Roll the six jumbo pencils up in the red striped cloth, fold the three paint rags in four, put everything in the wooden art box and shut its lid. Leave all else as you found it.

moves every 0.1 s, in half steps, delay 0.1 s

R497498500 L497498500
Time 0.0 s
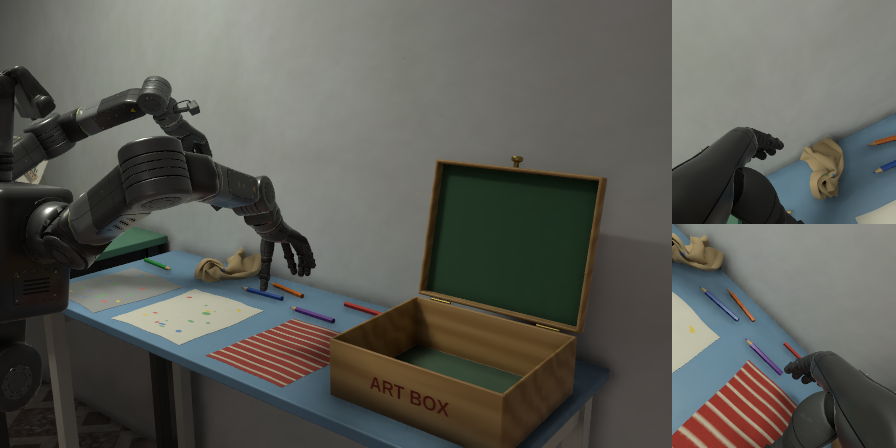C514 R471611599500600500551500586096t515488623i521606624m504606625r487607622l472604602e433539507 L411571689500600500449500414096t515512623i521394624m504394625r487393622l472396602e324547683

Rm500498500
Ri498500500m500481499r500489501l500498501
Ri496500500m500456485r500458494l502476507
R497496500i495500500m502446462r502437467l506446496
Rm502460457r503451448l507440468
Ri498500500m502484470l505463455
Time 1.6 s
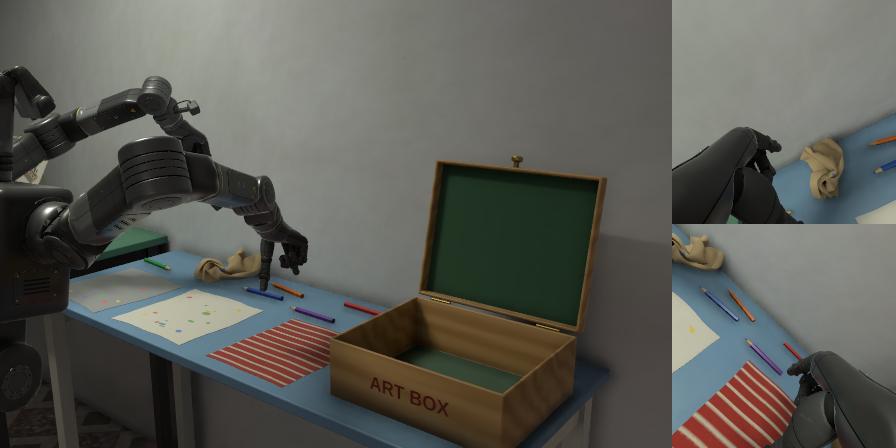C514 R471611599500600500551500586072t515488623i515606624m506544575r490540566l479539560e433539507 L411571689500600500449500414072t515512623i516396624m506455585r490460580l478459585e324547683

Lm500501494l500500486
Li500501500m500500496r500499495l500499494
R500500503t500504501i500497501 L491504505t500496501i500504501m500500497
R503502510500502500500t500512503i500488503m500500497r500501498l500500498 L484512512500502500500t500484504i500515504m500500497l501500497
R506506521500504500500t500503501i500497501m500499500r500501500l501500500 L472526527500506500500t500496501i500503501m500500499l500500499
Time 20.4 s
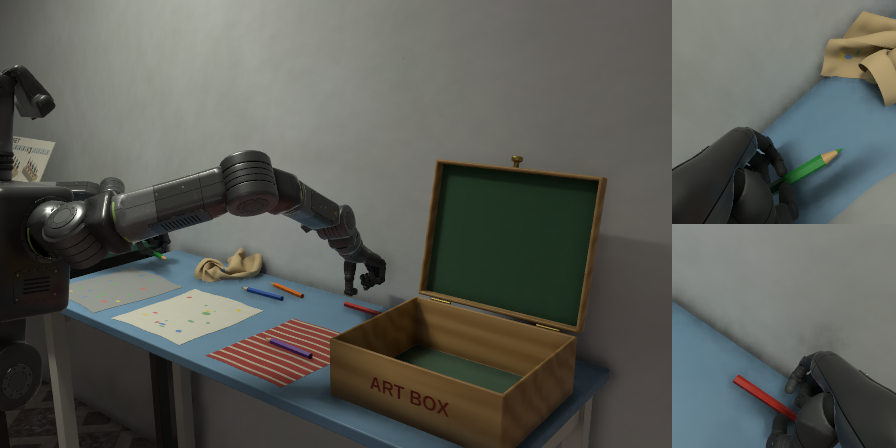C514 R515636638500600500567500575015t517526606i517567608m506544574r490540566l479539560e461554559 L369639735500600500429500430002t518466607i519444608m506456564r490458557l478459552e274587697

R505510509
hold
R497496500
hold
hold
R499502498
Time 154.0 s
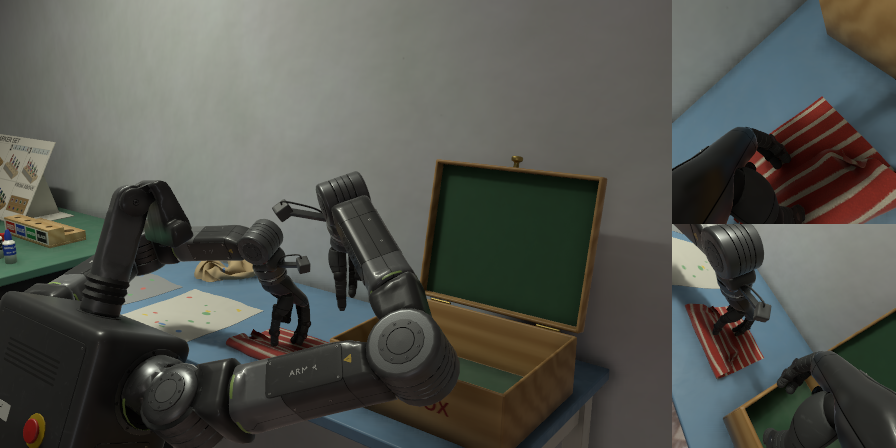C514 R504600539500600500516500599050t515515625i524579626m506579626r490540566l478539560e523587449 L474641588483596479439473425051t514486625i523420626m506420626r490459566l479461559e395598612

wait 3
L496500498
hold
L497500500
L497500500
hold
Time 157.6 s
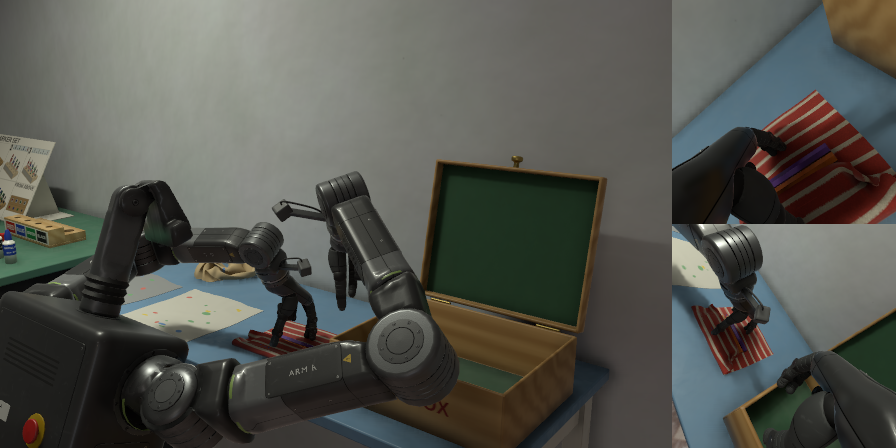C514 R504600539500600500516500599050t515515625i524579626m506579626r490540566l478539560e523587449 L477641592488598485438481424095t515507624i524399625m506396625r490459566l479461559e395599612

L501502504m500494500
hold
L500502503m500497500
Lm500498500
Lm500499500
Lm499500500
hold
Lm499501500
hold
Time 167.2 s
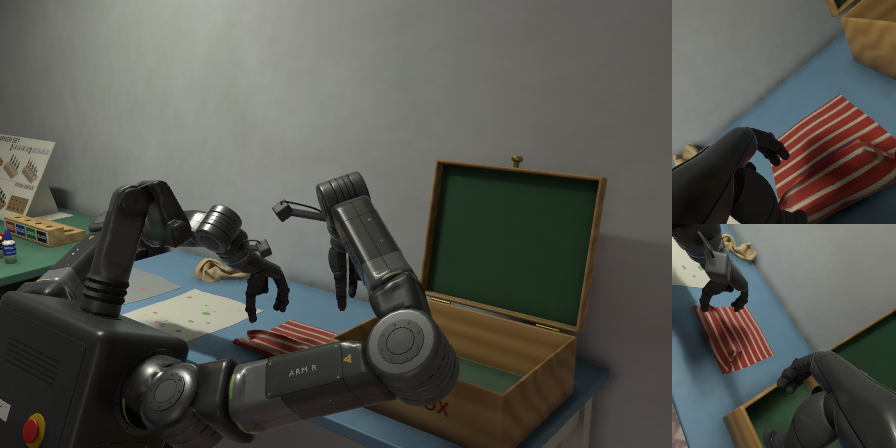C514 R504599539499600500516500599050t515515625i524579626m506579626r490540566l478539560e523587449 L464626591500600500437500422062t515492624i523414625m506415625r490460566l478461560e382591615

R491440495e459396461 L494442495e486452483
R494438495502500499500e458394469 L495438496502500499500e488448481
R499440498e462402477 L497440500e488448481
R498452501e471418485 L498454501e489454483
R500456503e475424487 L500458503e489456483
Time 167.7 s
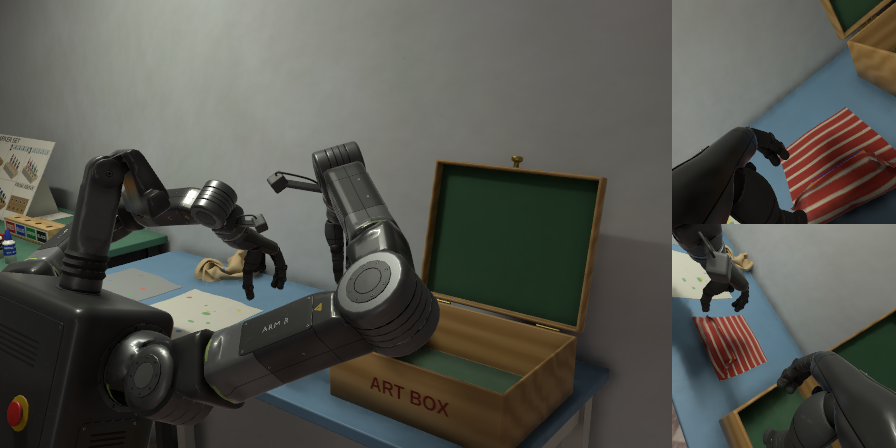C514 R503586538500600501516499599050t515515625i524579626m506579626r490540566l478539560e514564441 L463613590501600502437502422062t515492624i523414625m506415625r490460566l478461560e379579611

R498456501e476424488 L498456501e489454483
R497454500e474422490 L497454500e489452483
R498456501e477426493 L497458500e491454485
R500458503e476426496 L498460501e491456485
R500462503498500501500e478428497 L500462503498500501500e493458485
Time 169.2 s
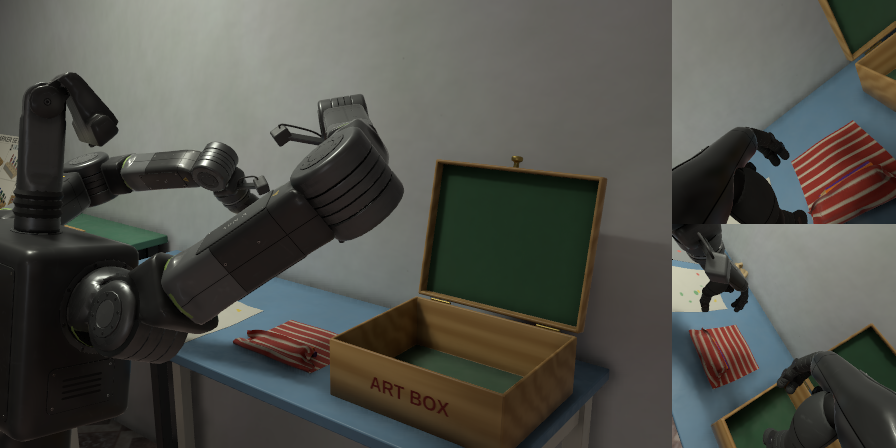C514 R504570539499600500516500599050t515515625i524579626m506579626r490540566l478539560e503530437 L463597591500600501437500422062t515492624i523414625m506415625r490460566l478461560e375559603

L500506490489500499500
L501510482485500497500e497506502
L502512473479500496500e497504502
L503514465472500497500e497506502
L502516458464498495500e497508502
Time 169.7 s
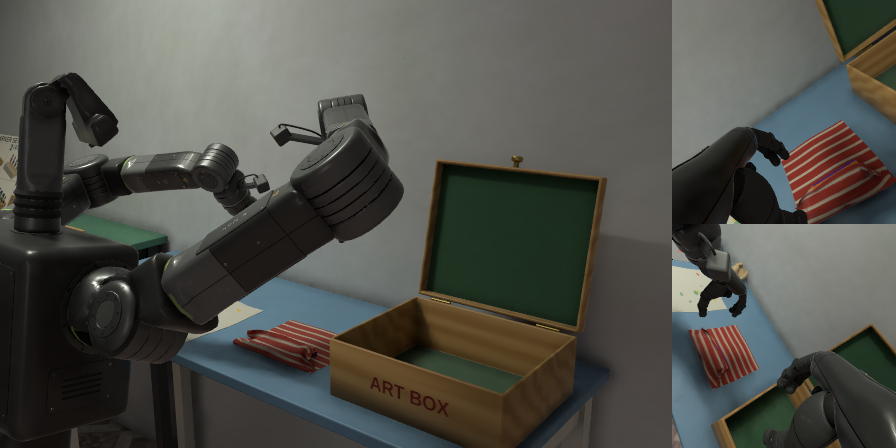C514 R504570539499600500516500599050t515515625i524579626m506579626r490540566l478539560e503530437 L464599588502600490437493422062t515492624i523414625m506415625r490460566l478461560e375560604

L505514451458496495500e495512504
L504514444452494494500e495512504
L508508438447492493500e494514505
L507500434441488493500e491514505
L510490431434486493500e489518506
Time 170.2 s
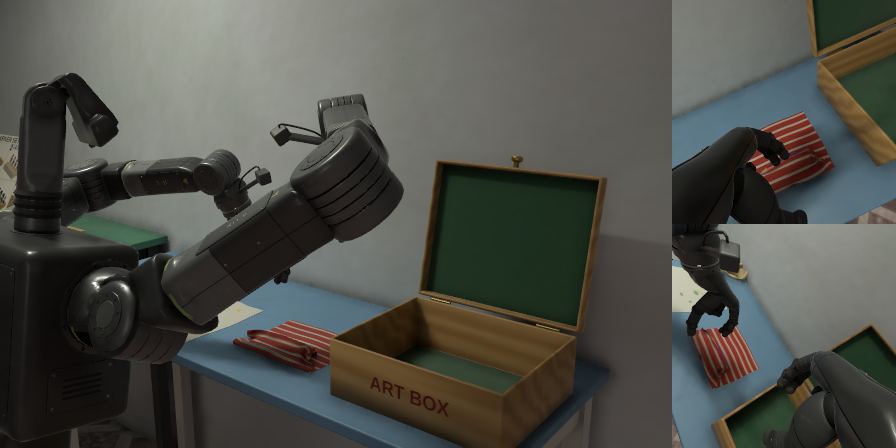C514 R504570539499600500516500599050t515515625i524579626m506579626r490540566l478539560e503530437 L467603573507589455439468427062t515492624i523414625m506415625r490460566l478461560e374563605

L510478431428482495500e489518506
L514468436422478497500e489520506
L517456444418474498500e489522506
L522444453413468499500e486522505
L525434468410464502500e485524507
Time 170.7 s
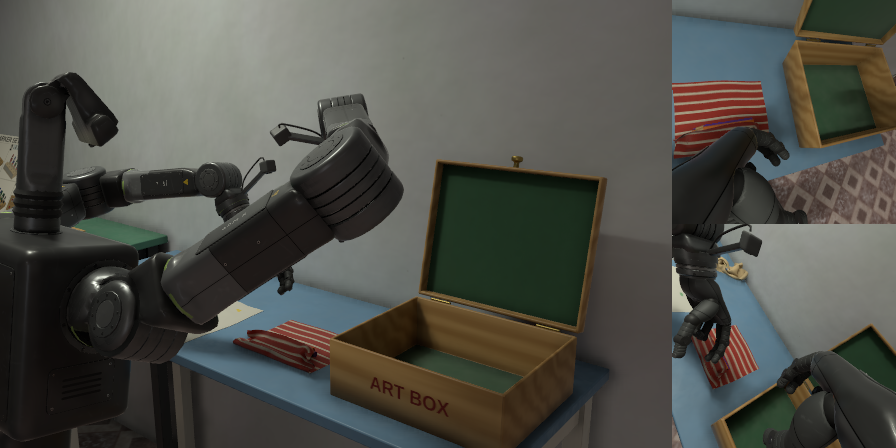C514 R504569539499600500516500599050t515515625i524579626m506579626r490540566l478539560e503530437 L471595555522546414448431450062t515492624i523414625m506415625r490460566l478461560e371567606

L531424488405460505500e486522505
L536422510401458509500e486526505
L537424535400454512500e484524505
L539432556398452516500e484526505
L539440579395450518500e485524504
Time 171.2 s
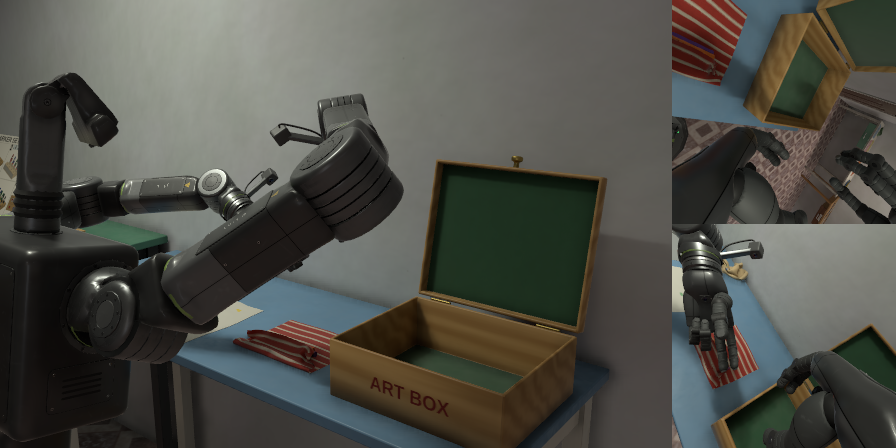C514 R504570539499600500516500599050t515515625i524579626m506579626r490540566l478539560e503530437 L481575554553475419461408503062t515492624i523414625m506415625r490460566l478461560e368572607

L538450595395450518500e487522503
L536460604395450521500e491518502
L530472603399452523500e494512502
L525486600402454523500e496508501
L517500593406456525500
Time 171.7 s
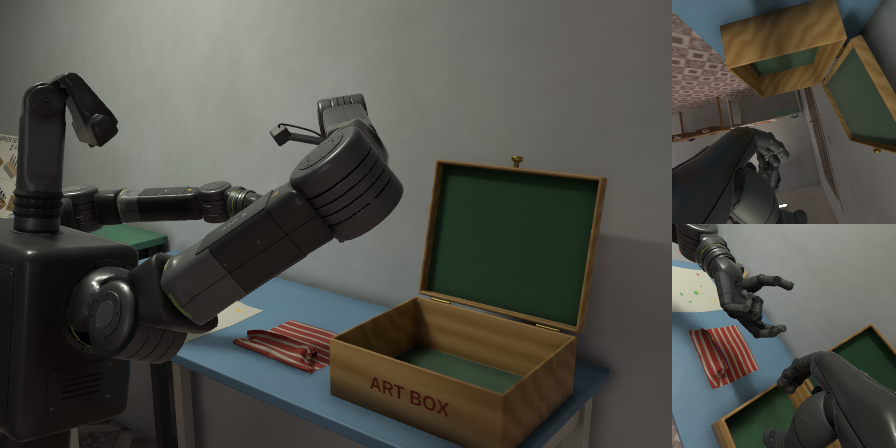C514 R504570539499600500516500599050t515515625i524579626m506579626r490540566l478539560e503530437 L492563580582444491461433563062t515492624i523414625m506415625r490460566l478461560e365576608

L510518584408458528500
L502538574408460531500e500500500
L494554561410460534500e500502500
L485568549414462536500e500502500
L475574542415462538500e500500500
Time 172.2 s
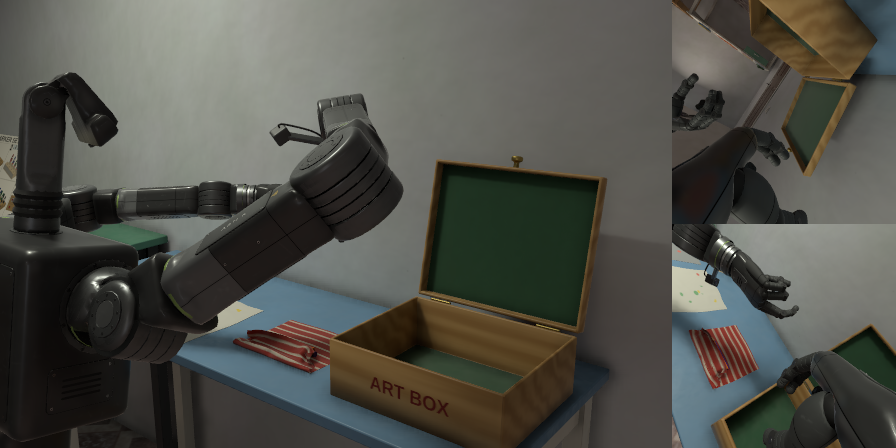C514 R504570539499600500516500599050t515515625i524579626m506579626r490540566l478539560e503530437 L494571603583486554444482581062t515492624i523414625m506415625r490460566l478461560e364576608

L465578540415460541500e498502501
L454574538414458539500e496506501
L445566537417456537500e496510501
L439554532423454535500e493512501
L437546524431458531500e493514501
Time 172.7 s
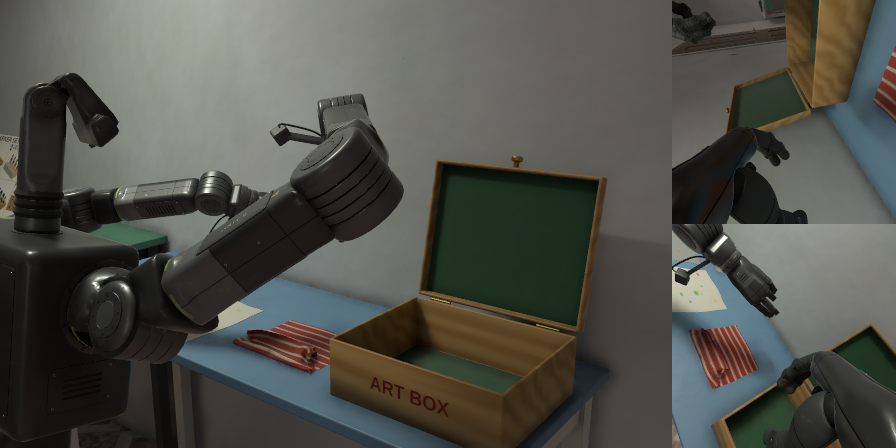C514 R504569539499600500516500599050t515515625i524579626m506579626r490540566l478539560e503530437 L484593614553557563419514557062t515492624i523414625m506415625r490460566l478461560e363577608

L439536517435460528500e493514501
L442530510441464525500e493514501
L446524502446468525500e496514501
L449518497452474522500e496510501
L454514493458478520500e497510500
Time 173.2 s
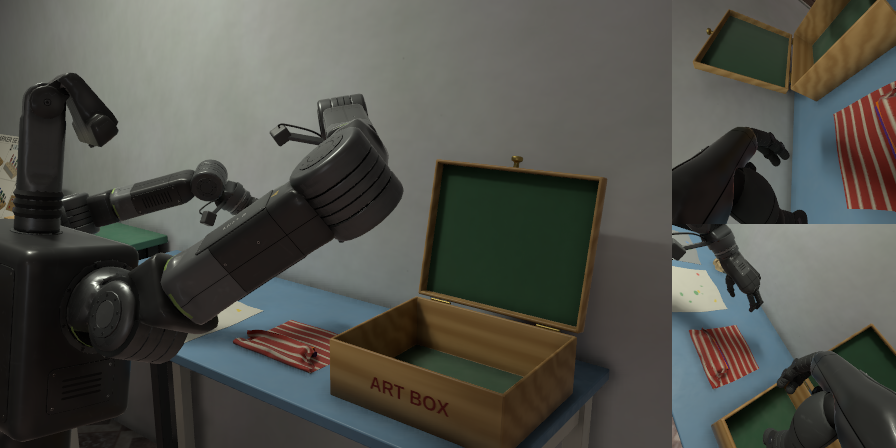C514 R504570539499600500516500599050t515515625i524579626m506579626r490540566l478539560e503530437 L469604616519593532403513518062t515492624i523414625m506415625r490460566l478461560e361580608

L460508491465482517500e494508499
L467504490473486514500e497506500
L474502492479488512500e497506500
L481500495483492508500
L486498495489496506500
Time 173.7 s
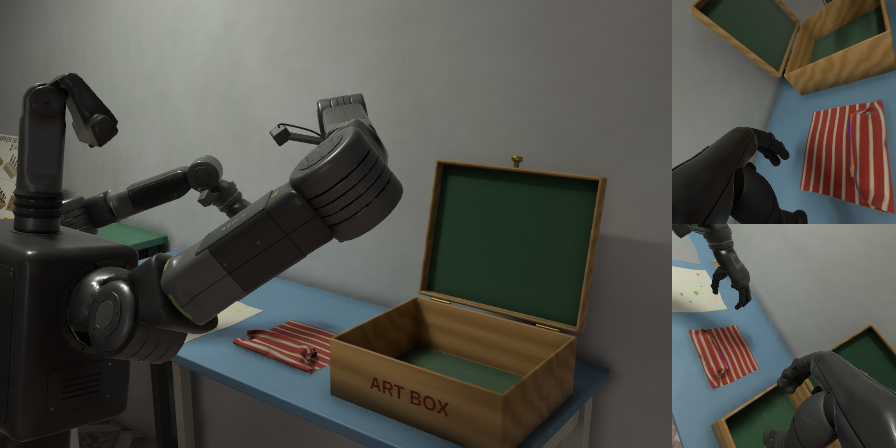C514 R504570539499600500516500599050t515515625i524579626m506579626r490540566l478539560e503530437 L459607613502600505400502501062t515492624i523414625m506415625r490460566l478461560e360582608

hold
hold
L499498498
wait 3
R502496496500502500500
R509494488500504500500
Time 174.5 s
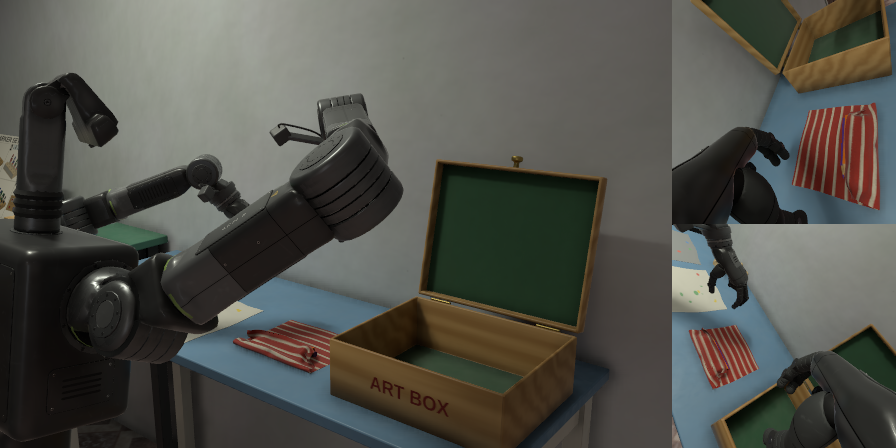C514 R504570539499600500516500599050t515515625i524579626m506579626r490540566l478539560e503530437 L457607613500600500400500499062t515492624i523414625m506415625r490460566l478461560e359583608

R520490480501508502500
R528486471504510502500e496508472
R538484460505512504500e493508465
R545482450505516504500e491514456
R549482442505518506500e493522452
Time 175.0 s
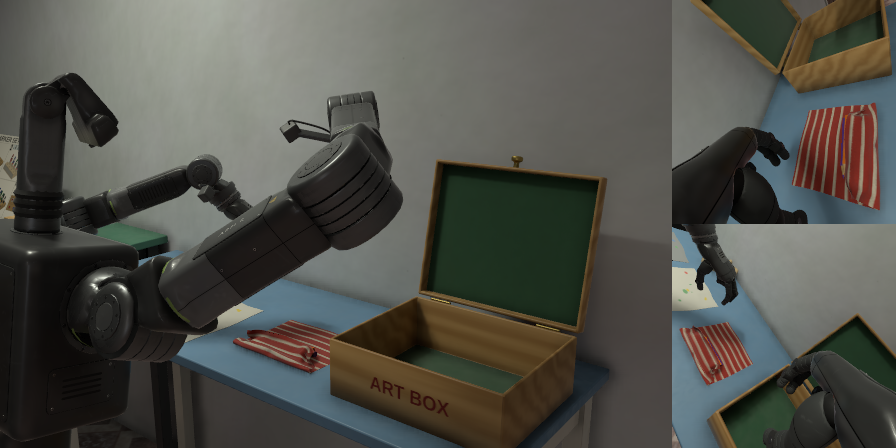C514 R509568534498600502523499597050t515515625i524579626m506579626r490540566l478539560e502532432 L457607613500600500400500499062t515492624i523414625m506415625r490460566l478461560e359583608

R552486434506520508500e494530447
R555490427507520512500e494536444
R554496423508520514500e496546442
R550502421511518517500e497556444
R547510423512516519500e497564447
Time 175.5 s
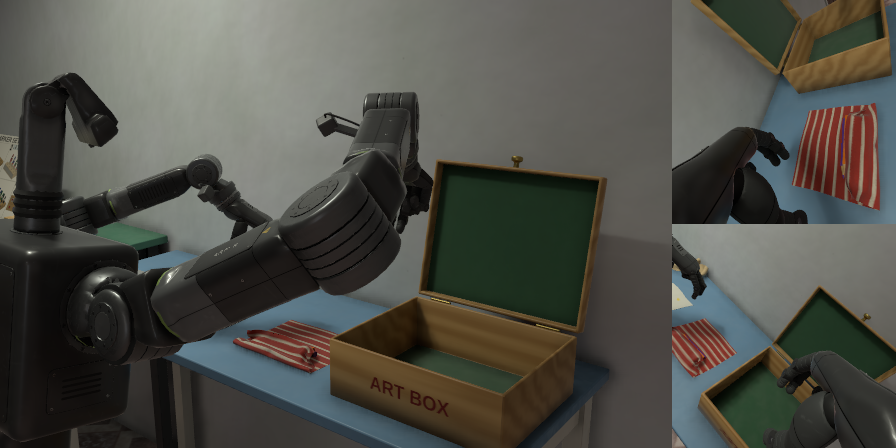C514 R524565516488599510541495591050t515515625i524579626m506579626r490540566l478539560e501544415 L457607613500600500400500499062t515492624i523414625m506415625r490460566l478461560e359582608

R539522429512514521500e500574454
R532532437512510521500e503578465
R525540450510504523500e508586474
R517546466512498521500e513590487
R509554483512492521500e517590502
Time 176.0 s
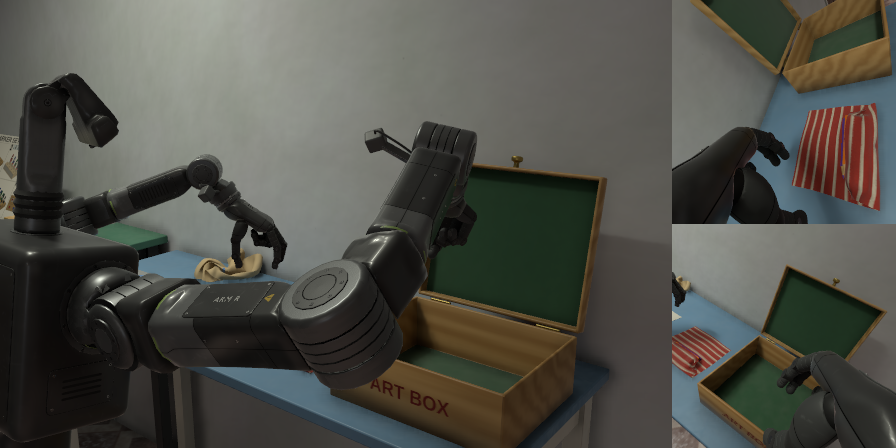C514 R532571502473594522549494587050t515515625i524579626m506579626r490540566l478539560e502560407 L457607612500600500400500499062t515492624i523414625m506415625r490460566l478461560e360583608

R500558503512486521500e521588517
R494560525509482518500e525584532
R488556547508480514500e531580549
R483556569507478509500e534578567
R480554589506478505500e538572587
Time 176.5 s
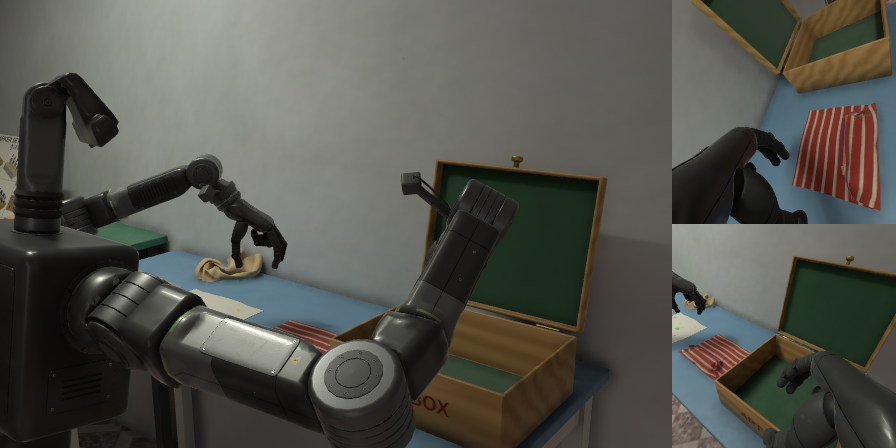C514 R533586504455585526540493592050t515515625i524579626m506579626r490540566l478539560e507583412 L457607613500600500400500499062t515492624i523414625m506415625r490460566l478461560e360583608

R474550609503476500500e536556599
R467544620499476493500e534540608
R458534632497476487500e531524615
R449526633498476481500e525510617
R444516630497478477500e519496615
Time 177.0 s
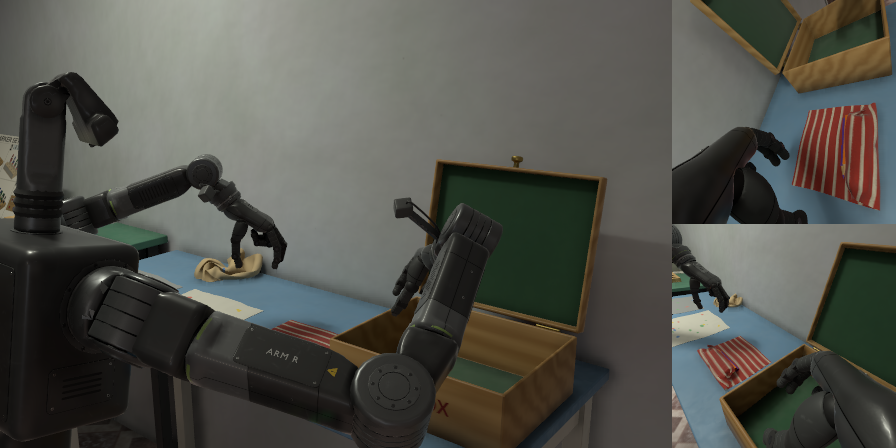C514 R524599535452586515517492598050t515515625i524579626m506579626r490540566l478539560e517596443 L457607613500600500400500499062t515492624i523414625m506415625r490460566l478461560e359583608

R441506622498478474500e513482611
R438500612497478470500e507472606
R439496601495480468500e502466597
R442490591497482467500e496460589
R448490576498484468500e493460579
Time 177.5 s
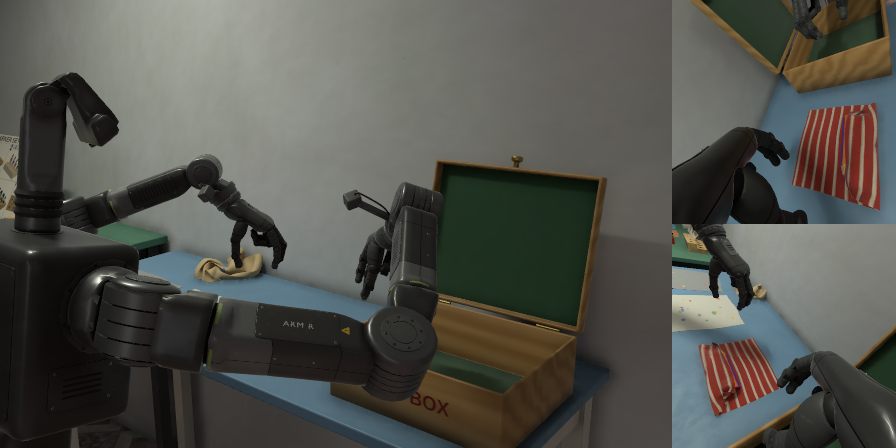C514 R512601561469595505497494600050t515515625i524579626m506579626r490540566l478539560e519591465 L457607613500600500400500499062t515492624i523414625m506415625r490460566l478461560e359582608

R452486565499486470500e490460569
R459488552499488473500e490464559
R466488541498490478500e490466546
R476490531498492481500
R482490522499494486500
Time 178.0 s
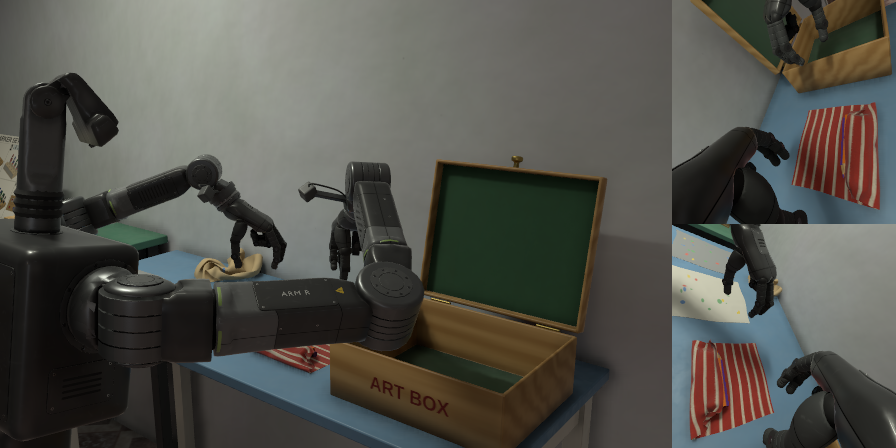C514 R501599576493600500484499599050t515515625i524579626m506579626r490540566l478539560e516581481 L457607613500600500400500499062t515492624i523414625m506415625r490460566l478461560e359583608

R489494511501496492500
hold
R499498498
hold
hold
hold
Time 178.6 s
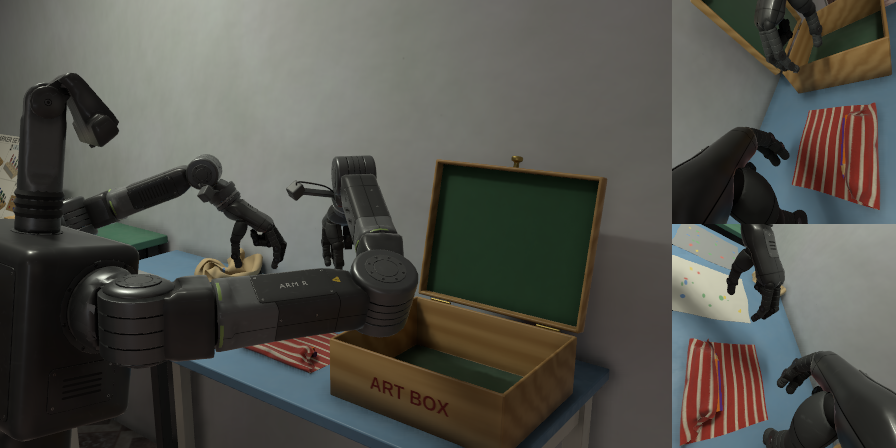C514 R499598580500600500481500598050t515515625i524579626m506579626r490540566l478539560e515579485 L457607613500600500400500499062t515492624i523414625m506415625r490460566l478461560e359583608

hold
hold
R500496497
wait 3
R500508503 L506506501500498500500t500499500i500501500
R501520507499502498500 L511514501t500498500i500502500m500502500
R503536513499504498500 L519526505500496500500t500496500l501500499
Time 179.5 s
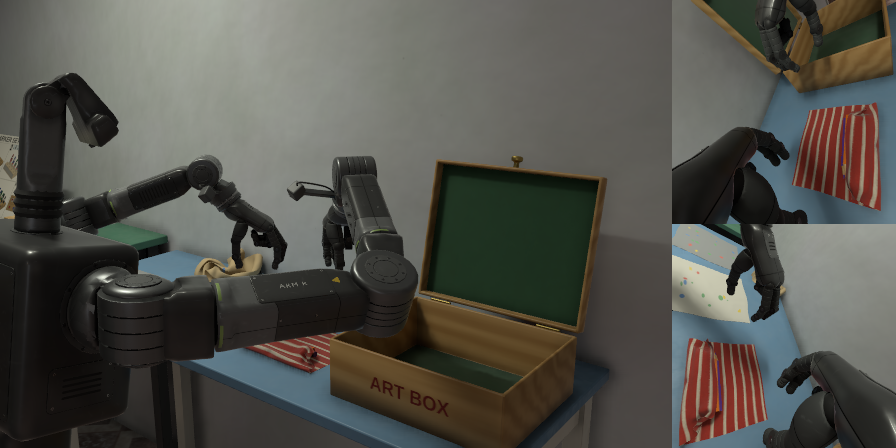C514 R500600580500600500482500598050t515515625i524579626m506579626r490540566l478539560e515580485 L458608613500600500400500498061t515491624i523415625m506415625r490460566l478461560e360583608

R505542519500504500500t500501500i500499500 L525532506t500498500i500502500l501500500
R506548521500504500500 L528536506500496500500t500497500m500501500
R506548521500504500500m500499500 L528536506500496500500t500493500i500504500m500504500r500500498l500499498
R506548521502504499500e495516509 L528534506502494499500t500499500i501500500m500501500r499500500l499500500
R506548521502504499500 L528536506t500496500i500503500m500503500r500500499l500500499
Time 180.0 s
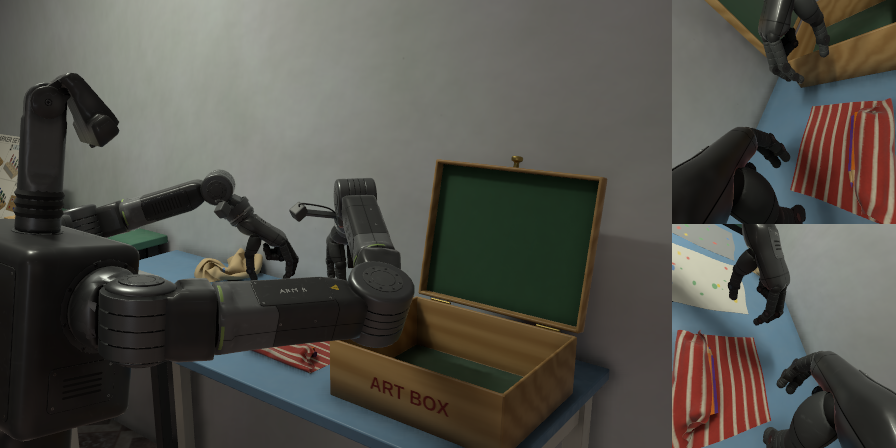C514 R501612586500600499485501599048t515515625i524578626m506578626r490540566l478539560e514585488 L465617615500600500400500494051t515485624i524419626m506419625r490460565l479461559e366587607

R505548519502504499500 L529536508502496499500t500501500r500500501l500500501
R505550519500506500500t500501500 L529538508500496500500t500497500
R505550519 L528536506500494500500t499500500i500502500m500502500
R505548519500504500500 L522538506t500497500
R504548515502504499500 L518540504502496499500t500493499i500504499m500504499r500500498l501500498
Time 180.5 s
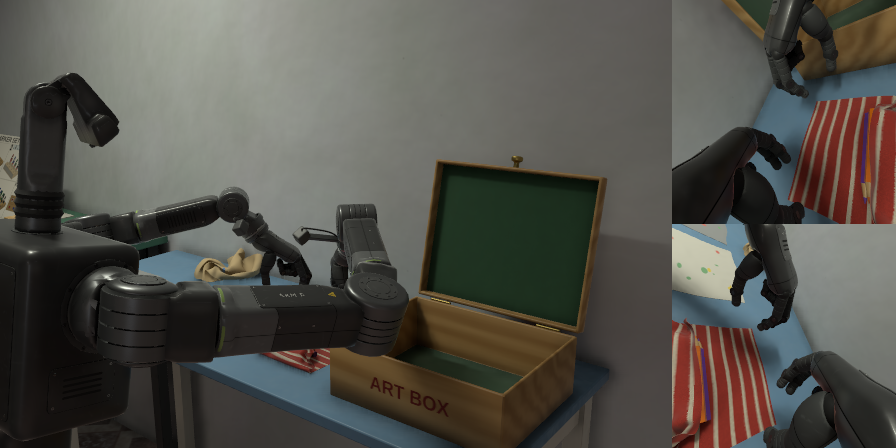C514 R503625591500600499489501599047t515516625i524578626m506578626r490540566l478539560e512590491 L472627617499600500400499491047t515484624i524422626m506422625r490460566l478461559e372591605

R503550510 L512542503t500499500i500501500m500501500r500500501l501500500
R501552504 L507542499t500502500r500500501
R500550503500500500500 L503544500r500500501l500500501
R500546500 L500540500
R497542500 L499536498t500501500
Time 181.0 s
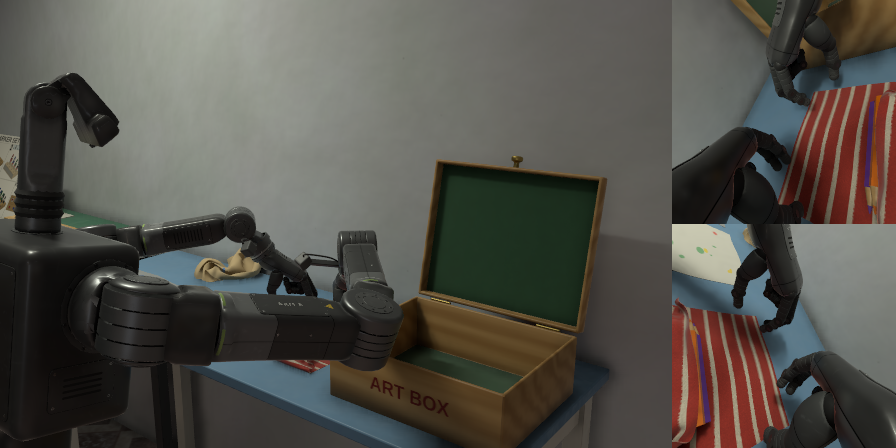C514 R504637593500600500490500600047t515516625i524578626m506578626r490540566l478539560e510595491 L474637618500600500401500490045t515483624i524422625m506423625r490460566l479461559e374595604

R497532500 L499526498e502508496
R499520498 L499518498e503504498
R499508498 L499508498e502502499
R499504498
hold
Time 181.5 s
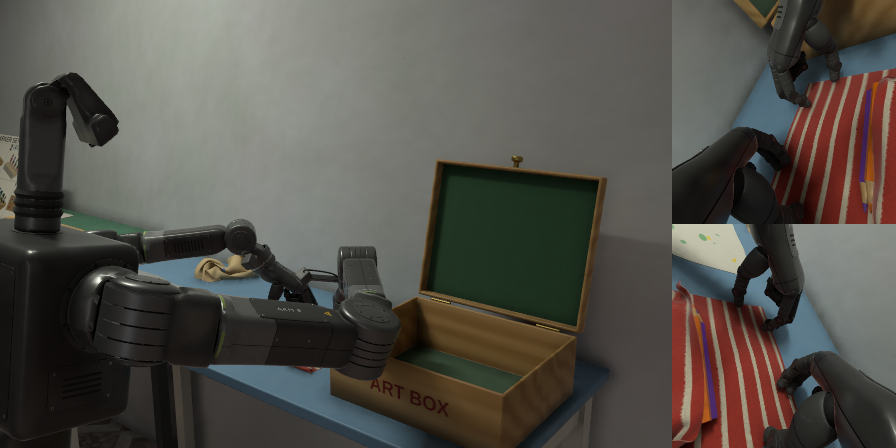C514 R503643593500600500490500600047t515516625i524578626m506578626r490540566l478539560e509599491 L474643618500600500401500490046t515483624i524422626m506423625r490460566l479461560e374598603

R499496498
hold
R499498498 L499498498
R499500498 L499500498
R499504498 L499504498
R499504498 L499504498
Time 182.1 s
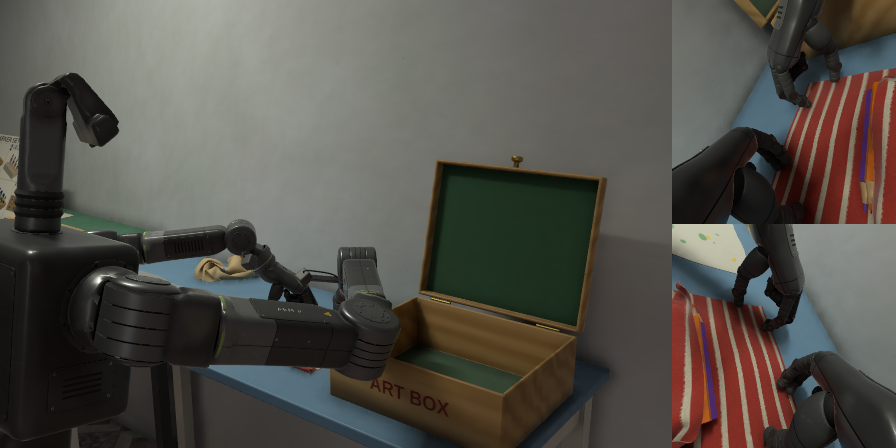C514 R503644593500600500490500600047t515516625i524578626m506578626r490540566l478539560e509599491 L474644618500600500401500490046t515483624i524422626m506423625r490460566l479461560e374598603

R499504498 L499504498
R499504498i500499500 L499504498
Ri500499500
Ri500499499m500499500
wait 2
Rt500505499i500498500m500497499 Lt501495500i500502500m500502500
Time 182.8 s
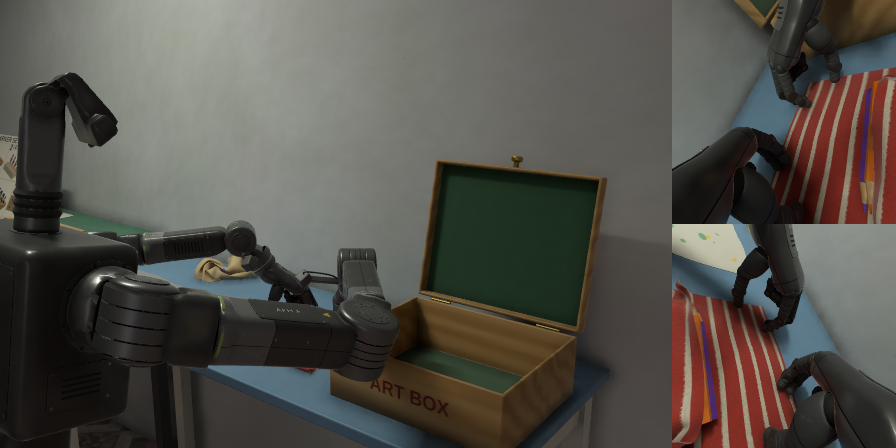C514 R503644593500600500490500600046t515516625i524577625m506577625r490540566l478539560e509599492 L475644618500600500401500489046t515484624i524423625m506423625r490460566l479461560e374598603

R498504497t501516497i499493499m500492498r500500498l500500498 Lt501484498i499508499m500507499r500500498l500500498
Rt502526494i499488498m499488497r500500497l501500497 L498504497t502474494i499513498m500512497r500500497
R495504496t503527493i499486498m499487497r500500497 L498504494t502473492i499515497m500513496r500500497l501500497
Rt502519494i499486497m500490497r500500497l501501497 Lt502481494i499514497m500511497r500500497
R496502495t500506499i499490499m500494499r500500497 L496502495t498518505i501496501m500494503r500500502l500500502
R496502495t499496503i500496500m500498501r500500497l500500498 Lt498522507i501493503m500493504r500500502l500500502
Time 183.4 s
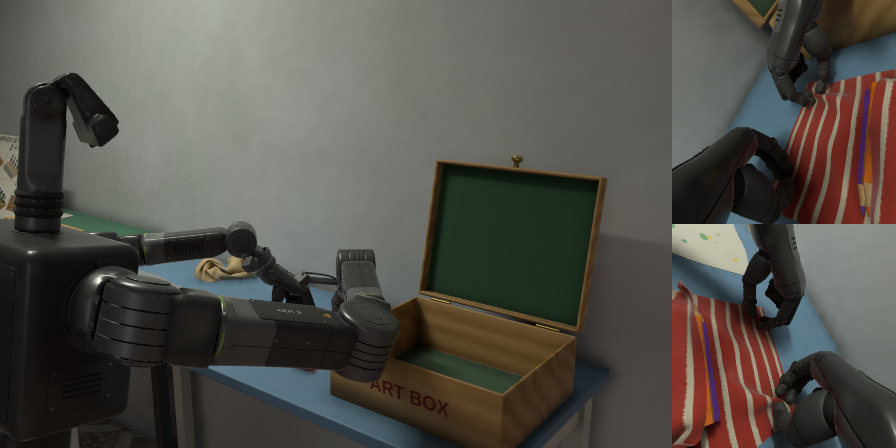C514 R503645593500600500490500599002t517546618i523564623m506562621r490540563l479539557e509600491 L475644617500600500401500490002t517454617i523437623m506438621r490460563l479461556e374599603

R495502496t499492504i501500501m500500502r500500497l500500498 L498502494i501491503r500500502
Rt499492503i501502501m500501502r500500499 Lt500505501i501496502m500500501r500500502l500500501
R494504499t499491503i501504502m500504502r500500502l500500502 L499506496t500501501
Rt499490503i501505502l500500502 L498506494t500499500i501498500m500499500
Rt499491503i501506502m501505502r500501504l500499505 L499504493t501489498i500504499m500504499r500500499l500500499
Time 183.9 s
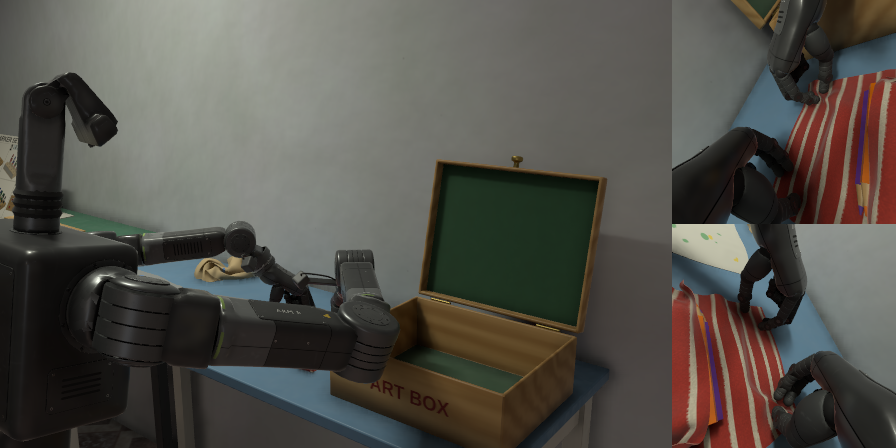C514 R502645593500600500490500600009t516537622i523560623m506562624r490540561l479540555e509600491 L475644617501600500401501489026t515474624i524433625m506432625r490460566l479461559e373599603

R495506496t500497501m500502501r500500504 L499504493t502478494i499510498m500509497r500500497l500500497
R495506496t500505499i500499500m500497499r500500502l500500502 L499504493t503473490i498513496m500512495l501500497
R495506496t502514496i499494499m500493498r500501498l500501498 Li499511497m500510496r500500497
R493506498t503522492i499490497m500489496r500500497l501501497 L498500494t501490496i499507498m500507498r500500497l501499498
R492504496t502519492i499490497m500490496r500500497 L498500494t499514507i501497503m500497504r500500503l500500503
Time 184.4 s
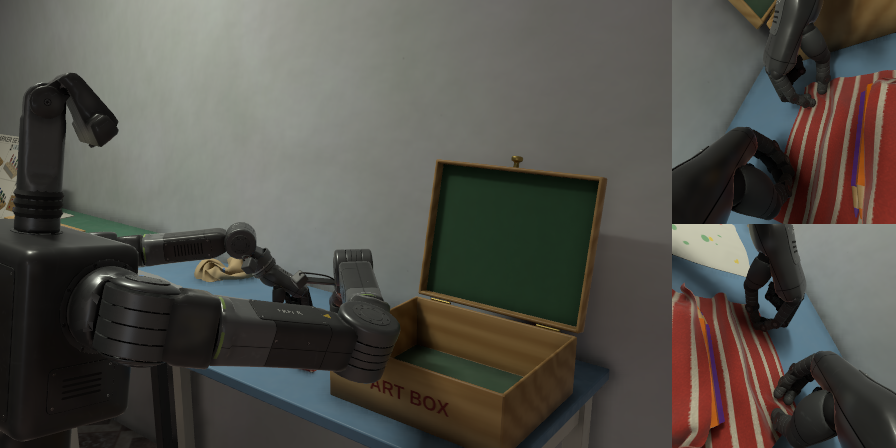C514 R502644593500600500490500600006t516539622i523561624m506561623r490540564l478539558e509600491 L475645616500600500401500490000t516451617i523443622m506443621r490460563l479461556e373599603

R492502496t501513494r500500497l501501498 L499500493i501498503m500497505
Ri499492498m499494498l500500498 L499502493t499509505i501499502m500499503
R493504498t501512495m499493498r500500497l500500498 L499502493t499500502i501501501m500503501
Rt501511495i499493498m499492497l500500498 Lt500497501i501503501m500504501
Rm500492497r500501497l500501498 L499504496t500496500m500504500
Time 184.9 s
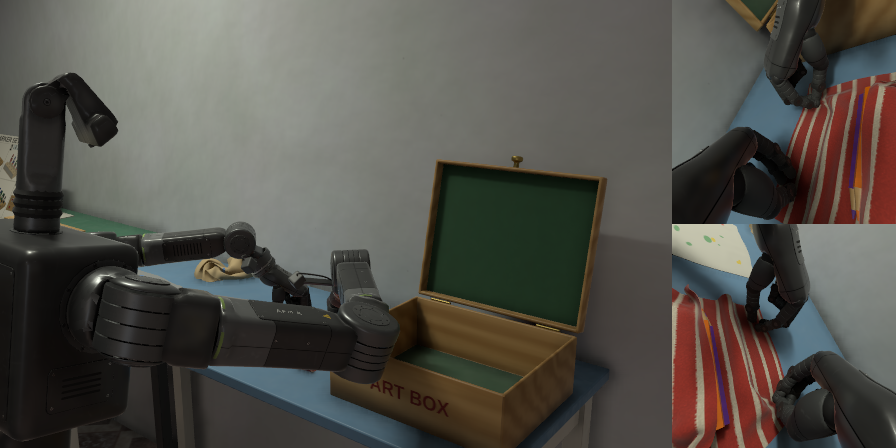C514 R500645593500600500490500600000t516550619i523555623m506555623r491540559l479540554e509600491 L475644615500600500401500489002t514461624i524444625m506444625r490460566l479461559e373599603

Rt502512494i498492497l500501498 Lt501495500i500505500m500505500
Rt502513494m500492496 Lt501495500i500505500m500505500
Rr499501499l500501499 Li500505499m500505500
Lt501496499i499502499m500502499
Ri498491497m500491496r499501499 Lt502487495i498507497m499506496r500499498l500500499
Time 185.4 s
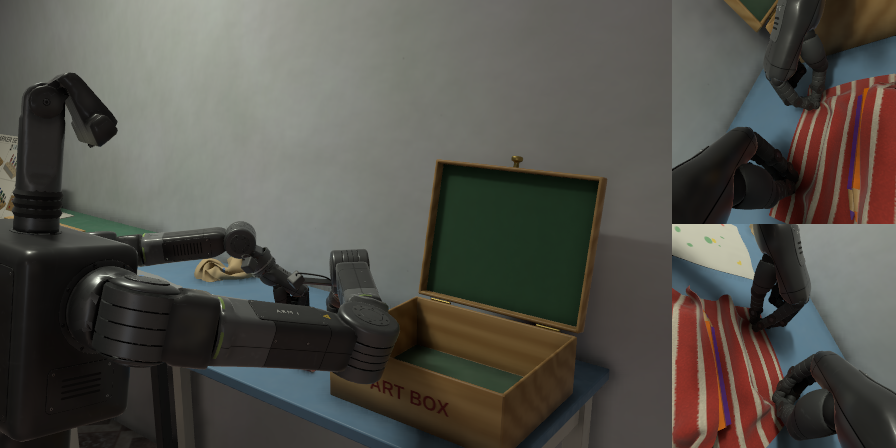C514 R500645593500600500490500600000t516550619i523555623m506555623r490542556l478542551e509600491 L475644615500600500401500490000t514457625i524450626m506450626r490460566l479461559e374599603

Rr500501499 Lt503476490i496511496m499510494r500500497l500500497
Lt504471486i495515494m499514492
Rt502514493i499490496 Lr500500497l501499497
Lt503472487r500500497
Rm499491495 Lt503476488i494510495r500500497l501499498
